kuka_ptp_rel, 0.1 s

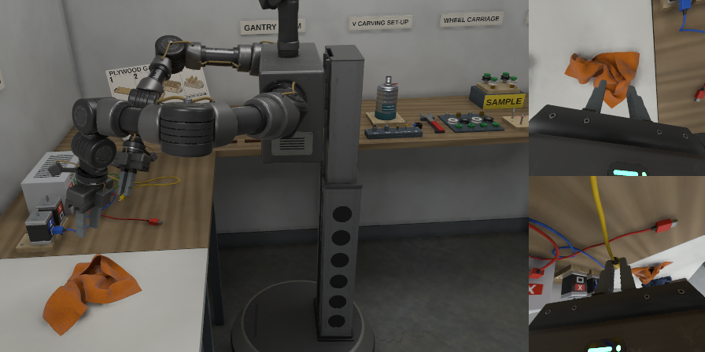R joints 100 -4 -118 85 -27 0 -68, 550 162 921, 18 58 -79, -94 33 3, 12. L joints 119 61 -117 100 -75 4 109, 539 479 1002, 25 2 -97, -31 -95 -10, 37. Torso joints 713. Base. Camera 88 1452 1628, 3 -89 -45, -100 -2 -3

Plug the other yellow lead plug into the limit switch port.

R: PTP_REL {A1 0.69, A2 2.33, A3 0.06, A4 2.32, A5 -1.98, A6 -1.92, A7 3.05}
R: GRIP(0.0)
L: PTP_REL {A1 0.03, A2 0.04, A3 0.00, A4 0.07, A5 -0.02, A6 -0.02, A7 0.03}
